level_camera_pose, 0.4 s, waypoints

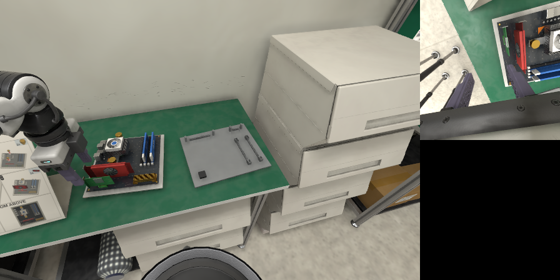R -319 405 284, 0 100 1, -14 -1 99, 59. Base. Camera 594, 0 72 69, 100 0 0
R420601321500600501486499599059 B500500500

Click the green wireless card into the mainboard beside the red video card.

R420601321500600501486499599060
